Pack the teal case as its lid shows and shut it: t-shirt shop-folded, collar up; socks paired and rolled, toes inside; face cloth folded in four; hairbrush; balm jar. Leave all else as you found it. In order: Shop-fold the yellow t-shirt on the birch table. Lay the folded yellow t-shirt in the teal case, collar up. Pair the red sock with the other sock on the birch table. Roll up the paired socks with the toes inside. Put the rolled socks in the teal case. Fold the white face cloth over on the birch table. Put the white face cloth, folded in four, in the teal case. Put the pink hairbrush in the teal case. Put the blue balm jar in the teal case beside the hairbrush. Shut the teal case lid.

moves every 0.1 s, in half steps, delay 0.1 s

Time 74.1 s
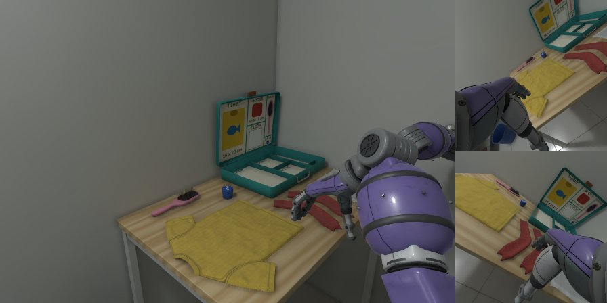C518 R610607463500600500434500575096t515488623i521606624m504606625r487607622e690575483 L552586389500600500566500425096t515512623i521394624m504394625r487393622e562580309

hold
B500501500
B502505500
B504510500
B505515500
B507520500
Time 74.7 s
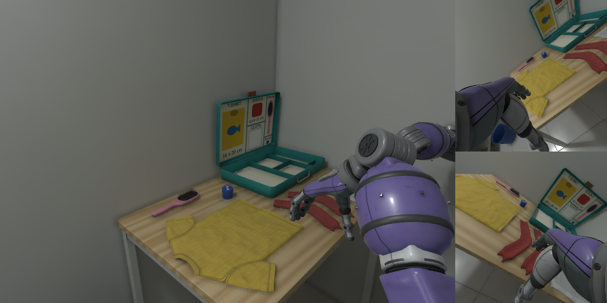C518 R608607463500600500434500575096t515488623i521606624m504606625r487607622e688575482 L550586388500600500566500425096t515512623i521394624m504394625r487393622e560580308

B509524500
B510527500
B511530500
B512534500
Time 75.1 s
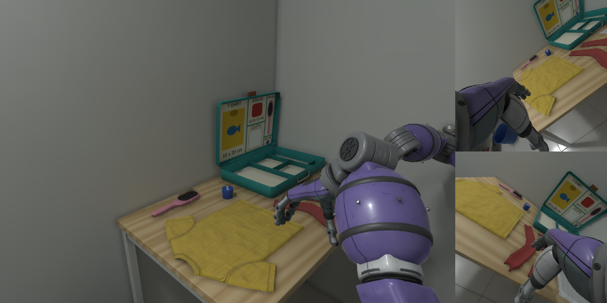C518 R598607459500600500434500575096t515488623i521606624m504606625r487607622e678575478 L540586385500600500566500425096t515512623i521394624m504394625r487393622e551580304

B512536500
B513536500
B513538500
B513537500
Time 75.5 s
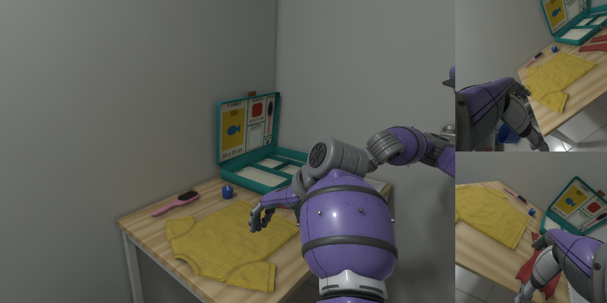C518 R584607453500600500434500575096t515488623i521606624m504606625r487607622e664575472 L525586378500600500566500425096t515512623i521394624m504394625r487393622e536580298

B513536500
B513535500
B512534500
B511531500
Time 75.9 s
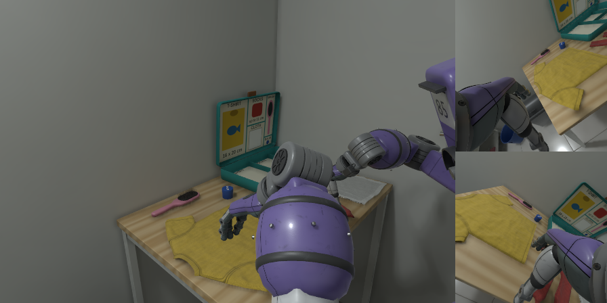C518 R568607446500600500434500575096t515488623i521606624m504606625r487607622e648575466 L510586372500600500566500425096t515512623i521394624m504394625r487393622e520580292

B510527500
B508523500
B507519500
B505515500
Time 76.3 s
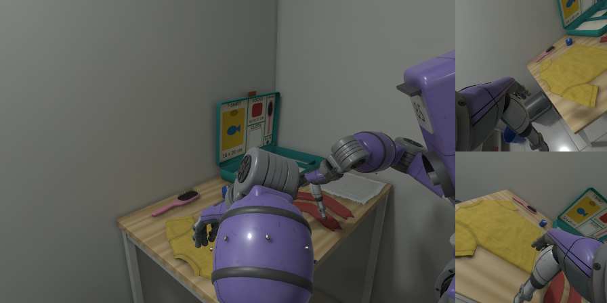C518 R555607441500600500434500575096t515488623i521606624m504606625r487607622e634575461 L496586367500600500566500425096t515512623i521394624m504394625r487393622e506580287

B503510500
B502505500
hold
hold
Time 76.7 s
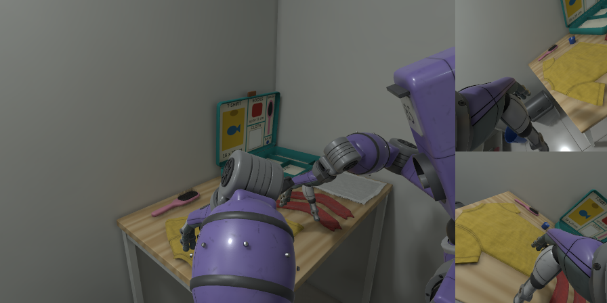C518 R551607440500600500434500575096t515488623i521606624m504606625r487607622e631575459 L493586365500600500566500425096t515512623i521394624m504394625r487393622e503580285

hold
hold
hold
L501500503m500501500r500501500
